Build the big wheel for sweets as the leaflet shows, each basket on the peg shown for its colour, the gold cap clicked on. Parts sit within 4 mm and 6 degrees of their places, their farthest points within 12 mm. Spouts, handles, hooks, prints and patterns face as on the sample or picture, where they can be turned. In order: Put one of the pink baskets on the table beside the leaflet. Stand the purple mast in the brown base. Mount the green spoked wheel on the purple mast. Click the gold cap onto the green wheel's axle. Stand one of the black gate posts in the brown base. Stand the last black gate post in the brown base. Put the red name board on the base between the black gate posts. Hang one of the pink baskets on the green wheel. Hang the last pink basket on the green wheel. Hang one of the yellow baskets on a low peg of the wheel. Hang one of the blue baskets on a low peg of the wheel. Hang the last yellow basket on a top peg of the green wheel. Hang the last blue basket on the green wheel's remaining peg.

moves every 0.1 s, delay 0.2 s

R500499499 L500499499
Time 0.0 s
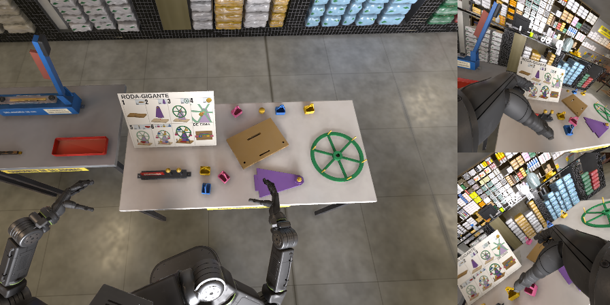C569 R530742304422528556560504580081t513490603i518589604m503590605r489590602l476588586e535769198 L379721295587547517519500402081t513510603i518411604m503411605r489410602l476412586e317743208

hold
Ri501500500r500491501l500498501
Rm501500500r500464495l502480506
Ri502500500m502500500r502447473l505455497
Rr502457456l506449473
Rl503468461
Rl502490471
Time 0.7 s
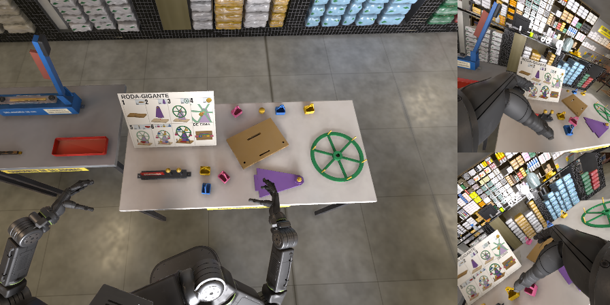C569 R530742304422528556560504580081t513490603i519589604m505590605r490542587l479553589e535769198 L379721295587547517519500402081t513510603i518411604m503411605r489410602l476412586e317743208

Rr500500495l500500486
Rr500501496l501501495
R500498499 L500498499
R500493499e500494500 L500493499e500494500
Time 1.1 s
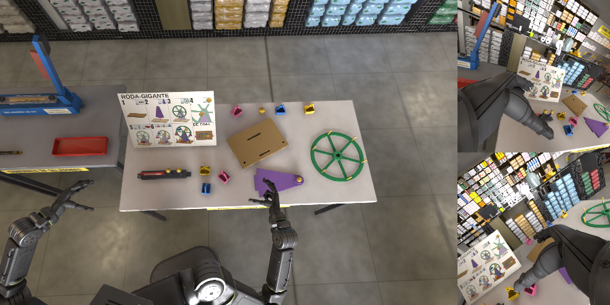C569 R530742304422528556560504580081t513489603i520589604m505590605r491533559l482532552e535769198 L379721295587547517519500402081t513510603i518411604m503411605r489410602l476412586e317743208

R500486499r500500499e499487500 L500486499e500487499
R500479499e499479499 L500479498e500479499
R500473499e500474500 L500473498e500474500
R500467498e503470501 L500467498e500470502
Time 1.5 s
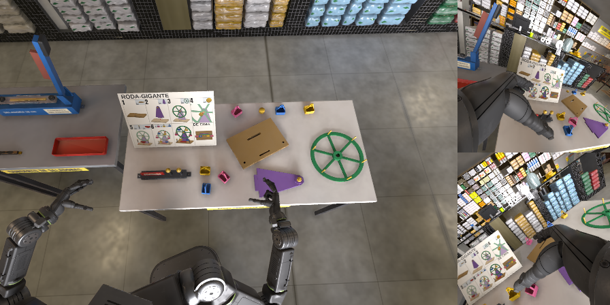C569 R530739304422528556560504580081t513489603i520589604m505590605r491534556l482533550e535765198 L379718295587547517520500402081t513510603i518411604m503411605r489410602l476412586e317739208

R500467499e502471501 L500467499e500471502
R500469499e502471501 L500469499e500471502
R500471499e501473500 L500471499e500472501
R500474499e500474500 L500474499e500474500
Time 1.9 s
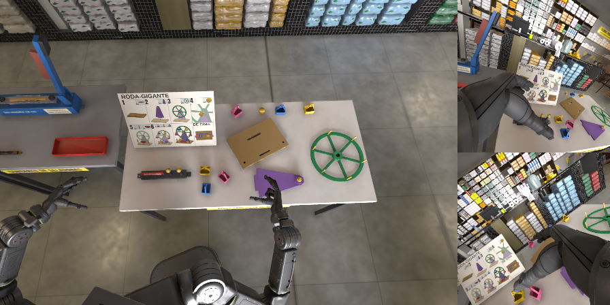C569 R530729304422528556560504580081t513489603i520589604m505590605r491534556l482533550e536755198 L378707295587547517520500402081t513510603i518411604m503411605r489410602l476412586e317729209

R500474499e499475500 L500474499e500474500
R500474499e499474500 L500474499e500474499
R500472499e500473500 L500472499e500473500
R500473498e500473499 L500473498e500473499
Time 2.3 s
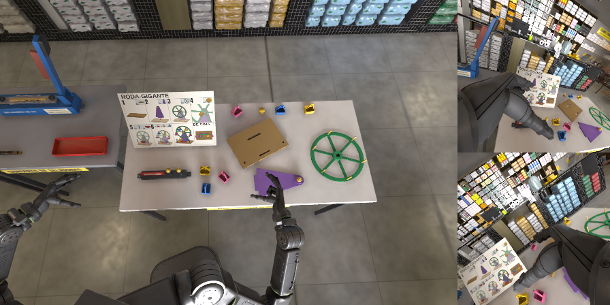C569 R530720304422528556560504580081t513489603i520589604m505590605r491534556l482533550e536746198 L378698295587547517520500402081t513510603i518411604m503411605r489410602l476412586e317720209

R500473498e500474499 L500473498e500474500
R500475499e499475500 L501475498e500475500
R500474499e499474500 L501474499e500474500
R500475499e498474499 L500475499e500474499
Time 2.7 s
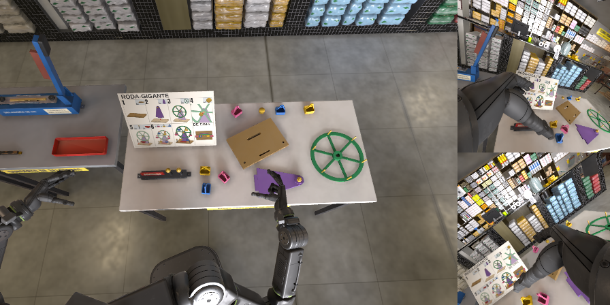C569 R530711304422528556560504580081t513489603i520589604m505590605r491534556l482533550e536737198 L378689295587547517520500402081t513510603i518411604m503411605r489410602l476412586e317711209

R501478499e497475498 L500479499e500475497
R500485499e497482499 L500485499e500482497
hold
hold
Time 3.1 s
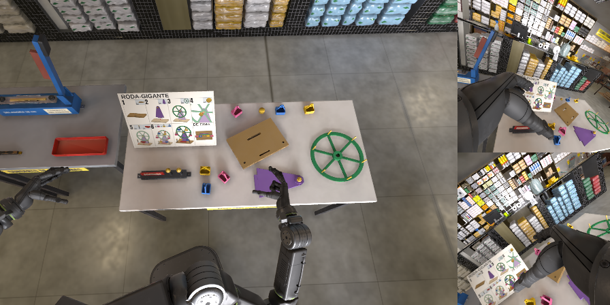C569 R530703304422528556560504580081t513489603i520589604m505590605r491534556l482533550e535729198 L379681295587547517519500402081t513510603i518411604m503411605r489410602l476412586e317703208

hold
hold
B503497500
B511491500
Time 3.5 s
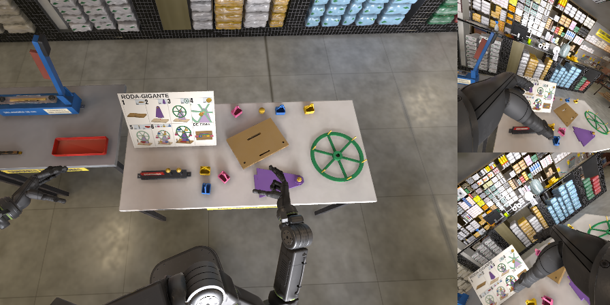C569 R530702304422528556560504580081t513489603i520589604m505590605r491534556l482533550e535728198 L379680295587547517520500402081t513510603i518411604m503411605r489410602l476412586e317702208

B520483499
B529476499
R503503506 B536470499
B542465499
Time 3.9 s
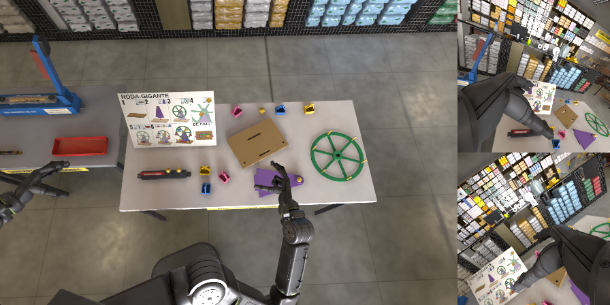C569 R533701313423528557560503580081t513489603i520589604m505590605r491534556l482533550e538728207 L382680304587546517519501402081t513510603i518411604m503411605r489410602l476412586e320702218

B546461499
B548459499
B548459499
B546461498
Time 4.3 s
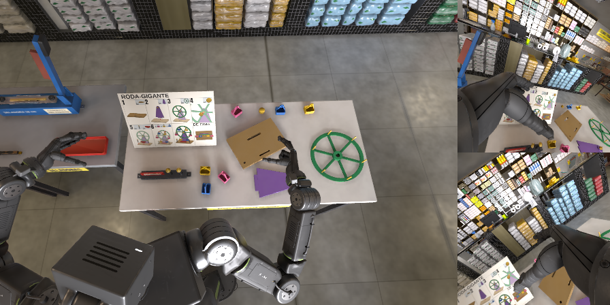C569 R541702338423528557560504580081t513489603i520589604m505590605r491534556l482533550e546728232 L390680330587547517519500402081t513510603i518411604m503411605r489410602l476412586e328702243

B542465498
B536470499
B529476500
B521483500
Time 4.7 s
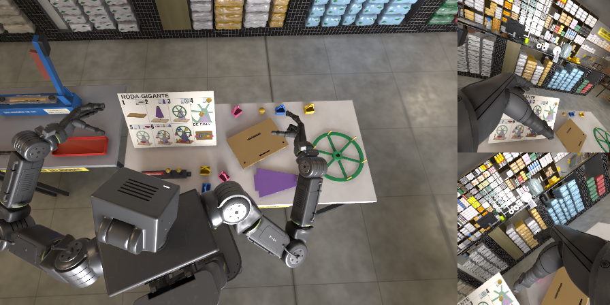C569 R550702362423528557560504580081t513489603i520589604m505590605r491534556l482533550e553728254 L399680354587547516519500402081t513510603i518411604m503411605r489410602l476412586e336702267

B512490499
hold
hold
hold
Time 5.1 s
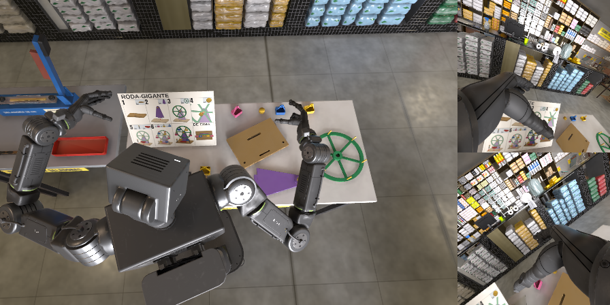C569 R552702369423528557560504580081t513489603i520589604m505590605r491534556l482533550e556728262 L401680362587547516518500402081t513510603i518411604m503411605r489410602l476412586e338702274

hold
hold
hold
hold
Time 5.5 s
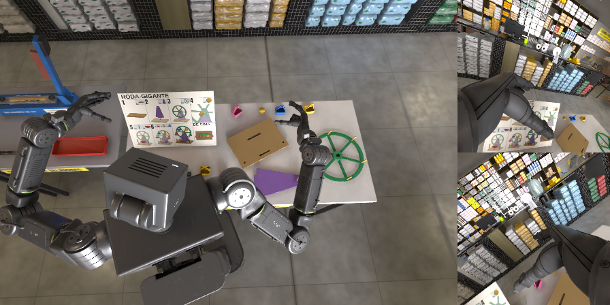C569 R552702368423528557560504580081t513489603i520589604m505590605r491534556l482533550e556728262 L401680361587547516518500402081t513510603i518411604m503411605r489410602l476412586e338702275

hold
hold
hold
hold
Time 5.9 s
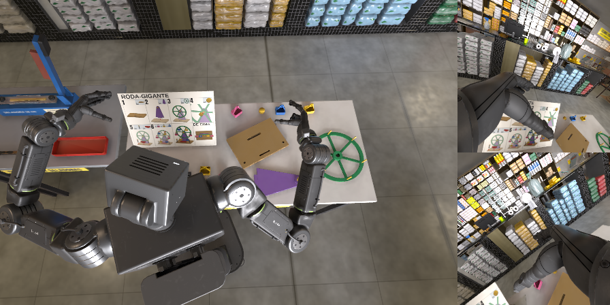C569 R552702368423528557561504580081t513489603i520589604m505590605r491534556l482533550e556728262 L401680361587547516518500402081t513510603i518411604m503411605r489410602l476412586e338702275

R496512506498501498500t500502501i500495501m500498500
R491524514497501496500t500507501i500490501m500492500
R485538522495502494500t500511501i500493501m500488500
R482547528493502493500t500507501i500495500m500489500
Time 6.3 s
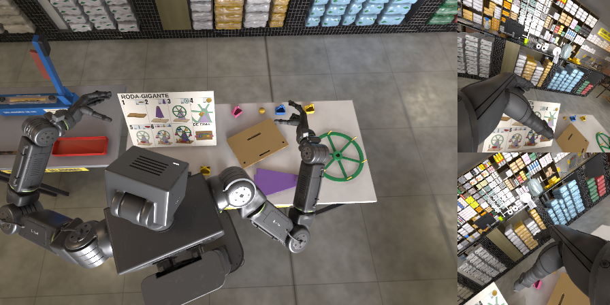C569 R551705370424530557561504579080t513492604i520583605m505587605r491534556l482533550e556728262 L401680361587547516518500402081t513510603i518411604m503411605r489410602l476412586e338702275

R480552531492503492500t500505500i500496500m500495500
R479553532492503491500t500504500m500498500
R479554531492503491500t500511501i500496501m500495500r500500499l500500499
R479553531492503491500t500501500i500499500m500499500l500499500
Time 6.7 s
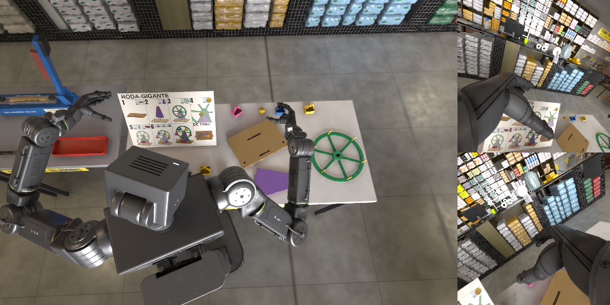C569 R545723381429541556564505577063t513501605i520577605m505577605r491534556l482533550e555732268 L401680361587547516518500402081t513510603i518411604m503411605r489410602l476412586e338702275

R478553532492504491500t500510500i500495500m500495500l500500499
R478553532492504490500t500497499i500501499m500502500l500500501
R477553532492504490500
R477553532492504490500
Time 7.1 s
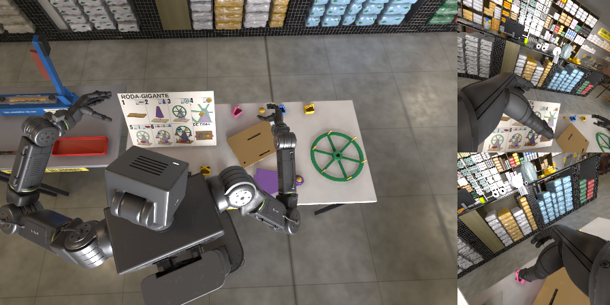C569 R537742392436553555567505574052t513509605i520573606m505573605r491534555l482533550e551739278 L401680361587547516518500402081t513510603i518411604m503411605r489410602l476412586e338702275

R477553532491504490500t500497500
R477554532491504490500
R476553532491504490500
R476553532491504490500
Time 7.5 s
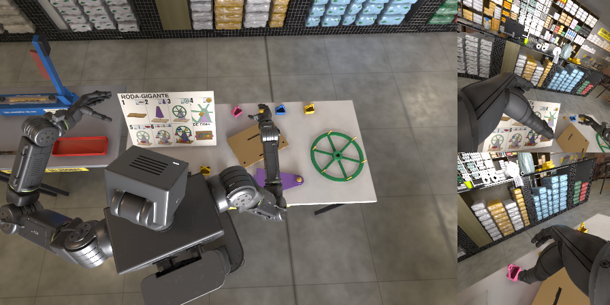C569 R530760403445566552571504571061t513503604i520576605m505576605r491534555l482533551e541747290 L401680361587547516518500402081t513510603i518411604m503411605r489410602l476412586e338702275

R476553532491504489500
R477552531492505489500
R479546527493504491500
R483537522494503493500
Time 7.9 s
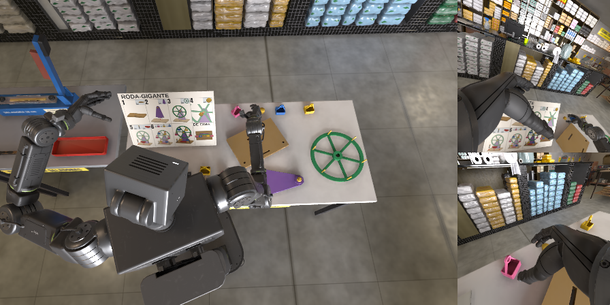C569 R522779414456577547574502567061t513503605i520576605m505576605r491534555l482533551e528751302 L401680361587547516518500402081t513510603i518411604m503411605r489410602l476412586e338702274

R489523513496502495500
hold
hold
hold
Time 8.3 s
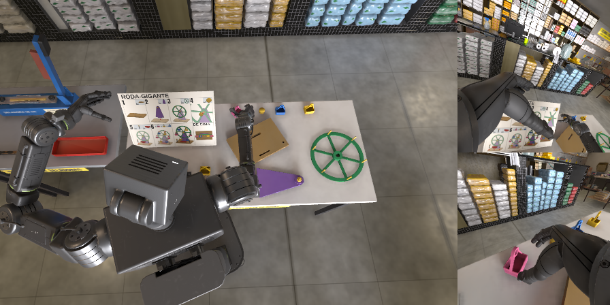C569 R518789420463582544576500565061t513503605i520576605m505576605r491534555l482533551e520752310 L401680361587547516518500402081t513510603i518411604m503411605r489410602l476412586e338702274

hold
hold
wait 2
R501499499
hold
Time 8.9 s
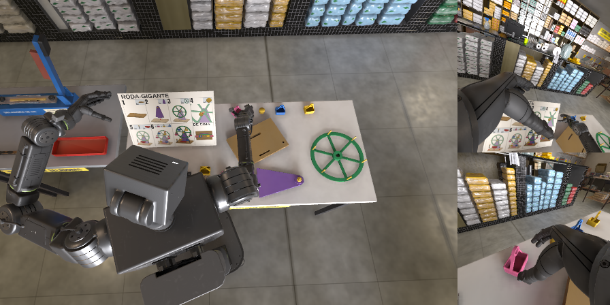C569 R518789420463582544576500565061t513503605i520576605m505576605r491534555l482533551e520752310 L401680361587547516518500402081t513510603i518411604m503411605r489410602l476412586e338702274

hold
R497508505500501500500
R493517510500502500500
R489523514e487497518
R488524514e492496520
R489522512e497494519
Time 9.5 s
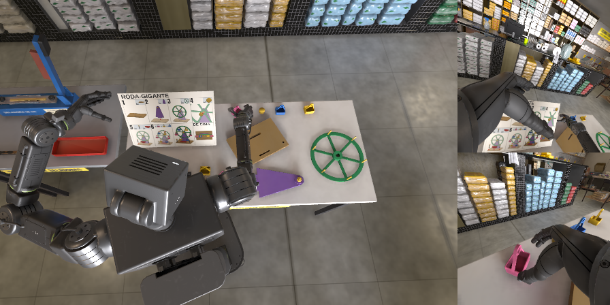C569 R516794423464582544577500563061t513503605i520576605m505576605r491534555l482533551e517751313 L401680361587547516518500402081t513510603i518411604m503411605r489410602l476412586e338702274

R492519510e497495517
R495512506e497496512
hold
hold
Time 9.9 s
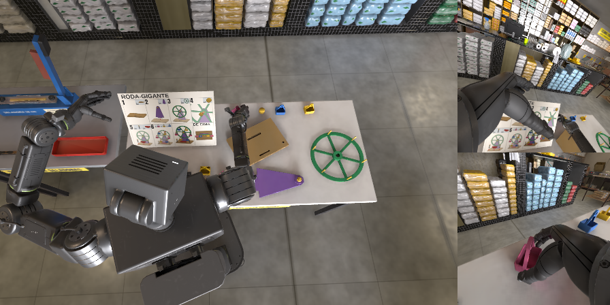C569 R512801427464582544577500563061t513503605i520576605m505576605r491534555l482533551e516750319 L401680361587547516518500402081t513510603i518411604m503411605r489410602l476412586e338702274

Rt500503500i500496500m500497500
Rt500508500i500491500m500492500
Rt500512500i500487500m500488500
Rt500511500i500487500m500488500
Rt500501500i500500501m500500499l500500499
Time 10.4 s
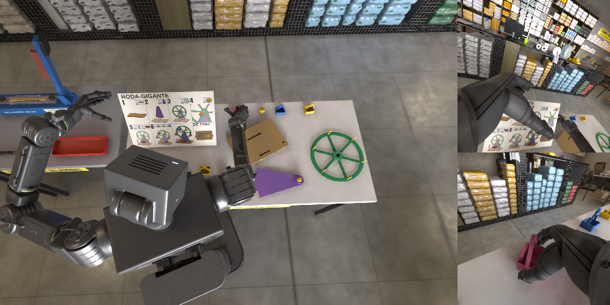C569 R512801427464582544577500563051t513507605i520570605m505571605r491534555l482533551e516750319 L401680361587547516518500402081t513510603i518411604m503411605r489410602l476412586e338702274

Rt500506500i499500500m500500499
Rt501512499i499498499m500498499r500500498l500500498
Rt501513499i500495499m500495499l501500498
Ri500494499r500500497
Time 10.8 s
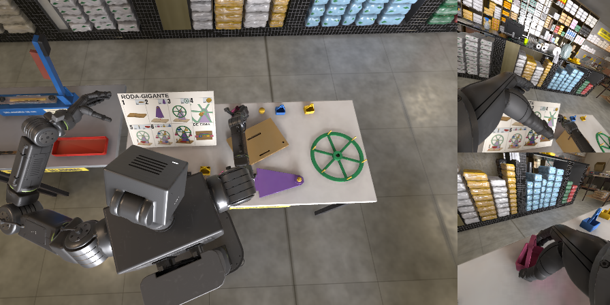C569 R512801427464582544577500563048t513508605i520569606m505569605r491534555l482533550e516750319 L401680361587547516518500402081t513510603i518411604m503411605r489410602l476412586e338702274

Rt501512499i500492500m500493499l501501498
Rr500500498
Rr500500498l500500498
hold
Rt500513499i499493499r500500498l500500498
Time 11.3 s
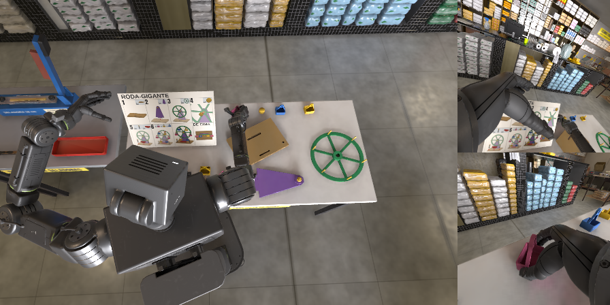C569 R512801427464582544577500563047t513509605i520568606m505568605r492534552l482534547e516750319 L401680361587547516518500402081t513510603i518411604m503411605r489410602l476412586e338702274

hold
R500494499
R500484499r500501498l500501498
R498474495499500502500
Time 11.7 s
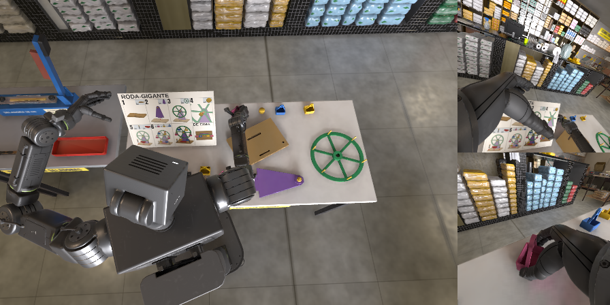C569 R512801427464582544577500563047t512509605i520568605m505568605r492533549l482534545e516750319 L401680361587547516518500402081t513510603i518411604m503411605r489410602l476412586e338702274

R495467487497500503500
R489466474493499506500
R483469460489498509500
R479472449486497511500t502513498r500501499
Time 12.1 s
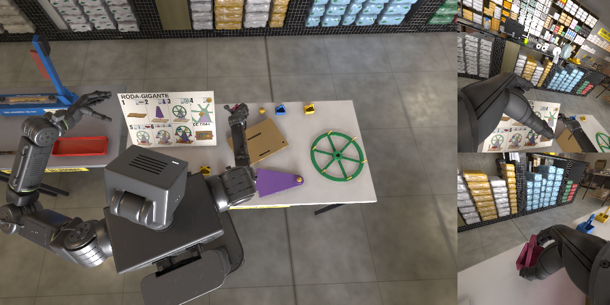C569 R511791424461582542578504563047t512509605i520568605m505568605r492534548l482535543e518751315 L401680361587547516518500402081t513510603i518411604m503411605r489410602l476412586e338702274

R477472443486497511500e508505469
R478470442487497509500e510504470
R480467442489496507500e520500473
R479471443492495503500e519499471
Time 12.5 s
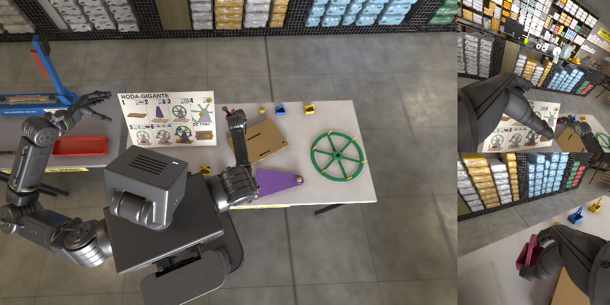C569 R503782405451583528574523563047t513509604i520568605m505568605r492535547l482535543e521753304 L401680361587547516518500402081t513510603i518411604m503411605r489410602l476412586e338702274

R474481442496494500500e513498465
R470499444501495497500e507498457
R467518448506497495500e508496453
R469535453511500493500e509493451
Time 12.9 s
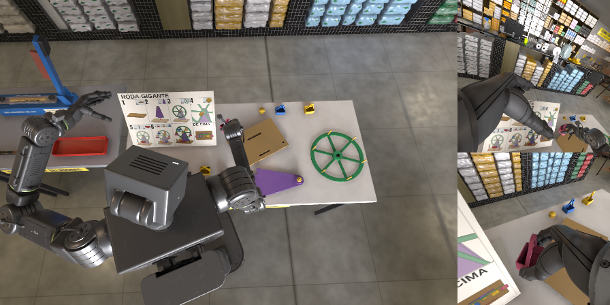C569 R495775386449584521571527565047t513509604i520568605m505568605r492535547l482535543e526752292 L401680361587547516518500402081t513510603i518411604m503411605r489410602l476412586e338702274

R474545456515503492500e509490455
R481545460516505492500t500513499r500501500e507490462
R486539466515505493500e503493472
R491527476512504495500e500496483
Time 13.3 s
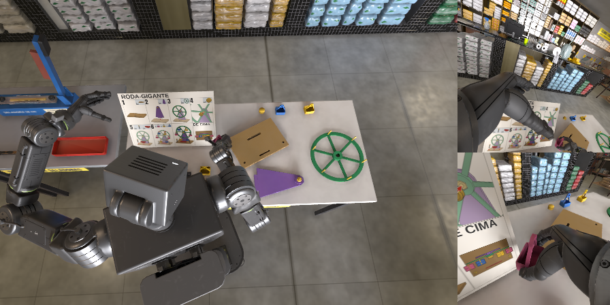C569 R487788371458584535575510566047t513509604i520568605m505568605r492535547l482535543e528750276 L401680361587547516518500402081t513510603i518411604m503411605r489410602l476412586e338702274

R496515486
hold
hold
R501500499
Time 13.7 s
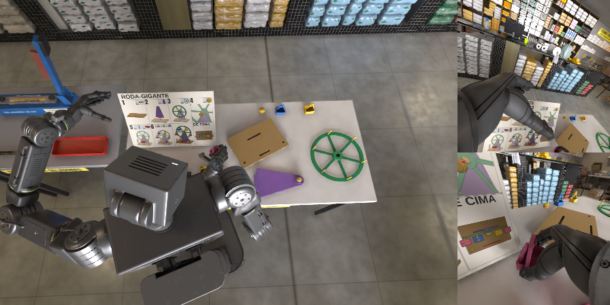C569 R484795366463581545577500564047t513509604i520568605m505568605r492536547l482535543e529749272 L401680361587547516518500402081t513510603i518411604m503411605r489410602l476412586e338702275

hold
R501500500
R501505500e504501506
R501511500500500499500e504501508
R501516499e504501509
R500516499500500499500t500510499i500495499m500496499e503501509
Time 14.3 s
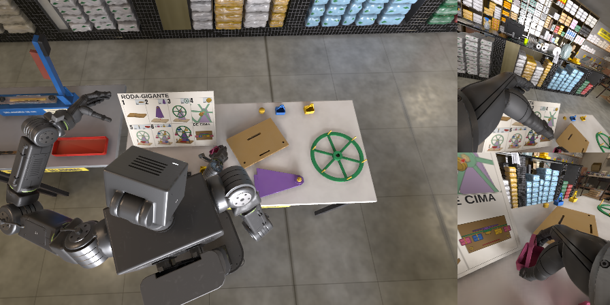C569 R484796366463581545577500564047t513509604i520568605m505568605r492536547l482535543e529749273 L401680361587547516518500402081t513510603i518411604m503411605r489410602l476412586e338702275

R500511499t500503500i500498500m500498500
Rt500499500i500501500m500501500
R501502499t500499500i500501500m500501500
Rt500498500i500502500m500502500
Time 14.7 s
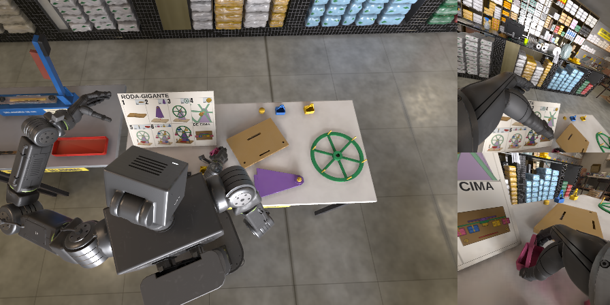C569 R484801366464582545577499563048t513508604i520568605m506569605r492536547l482535543e530749275 L401680361587547516518500402081t513510603i518411604m503411605r489410602l476412586e338702275

Rt500498500i500503500m500503500
Rt500495500i500506500m500506500r500499501l500500501
Rt500496500r500498503l501498502
Rr500499505l500499504
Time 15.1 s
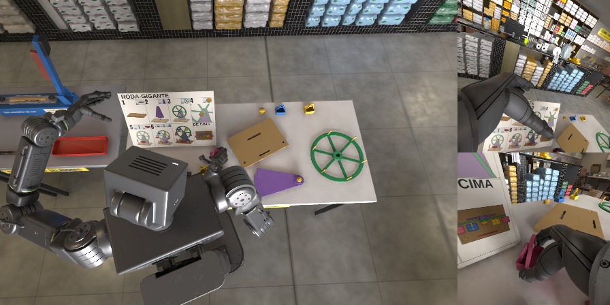C569 R484801366464582545577499563053t513506604i520571605m506571605r492536547l482535543e530749275 L401680361587547516518500402081t513510603i518411604m503411605r489410602l476412586e338702275

Rr500499504l500499503
hold
Rr500500502l500500501
Rt500501500l500500501
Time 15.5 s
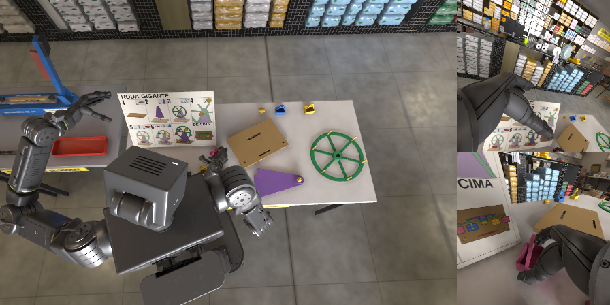C569 R484801366464582545577499564061t513502604i520575605m506576605r492534552l482533547e530749275 L401680361587547516518500402081t513510603i518411604m503411605r489410602l476412586e338702275

Rr500500503l501500503
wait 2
R504493496
R507485492
R510478488
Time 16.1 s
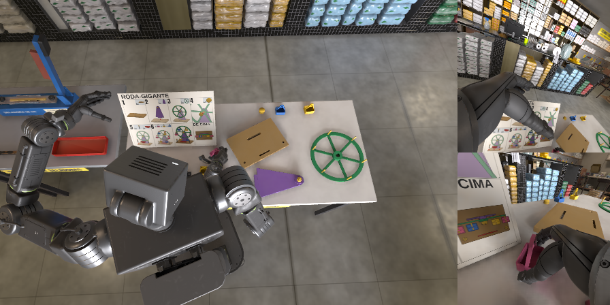C569 R485801365464582545577499564060t513503604i520575605m506576605r492534555l482533550e530749275 L401680361587547516518500402081t513510603i518411604m503411605r489410602l476412586e338702275

R511475486
R510477487
R509480489e513491491
R506487493e510494495
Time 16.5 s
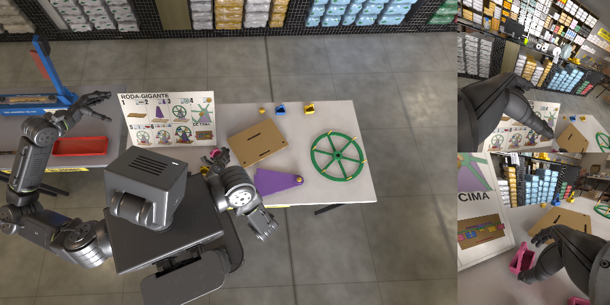C569 R488793361464582545577499563060t513503604i520575605m506576605r492534555l482533550e535746270 L401680361587547516518500402081t513510603i518411604m503411605r489410602l476412586e338702275

hold
hold
hold
Ri500501500
